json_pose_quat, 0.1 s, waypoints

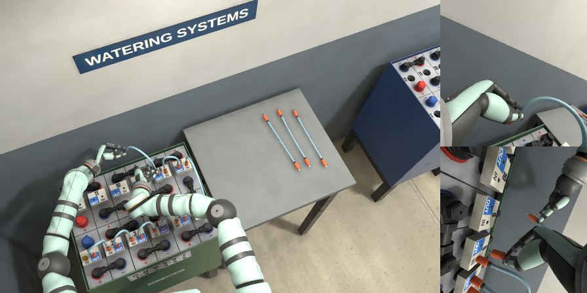R 656 -23 958, 46 -71 -54, 85 53 2, 0, tips 14 31 105, 14 46 105, 6 38 53. L 736 71 997, 4 -93 -38, -100 -4 -2, 0, tips 12 -30 105, 14 -46 106, 6 -38 52. Base. Camera 13 -87 2394, 43 -12 -90, -23 -97 2
{"right": {"position": [0.656, -0.023, 0.958], "rotation": [0.424, 0.427, 0.766, -0.225], "gripper": 0.000, "thumb": [0.014, 0.031, 0.105], "index": [0.014, 0.046, 0.105], "middle": [0.006, 0.038, 0.053]}, "left": {"position": [0.736, 0.071, 0.997], "rotation": [0.382, 0.595, -0.578, 0.408], "gripper": 0.000, "thumb": [0.012, -0.030, 0.105], "index": [0.014, -0.046, 0.106], "middle": [0.006, -0.038, 0.052]}, "base": [0.000, 0.000, 0.000]}

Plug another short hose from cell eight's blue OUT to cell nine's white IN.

{"right": {"position": [0.656, -0.023, 0.948], "rotation": [0.424, 0.426, 0.767, -0.224], "thumb": [0.016, 0.058, 0.093], "index": [0.019, 0.022, 0.093], "middle": [0.006, 0.039, 0.051]}, "left": {"position": [0.736, 0.071, 0.987], "rotation": [0.381, 0.595, -0.579, 0.408], "thumb": [0.019, -0.072, 0.078], "index": [0.024, -0.004, 0.076]}, "base": [0.000, 0.001, 0.000]}
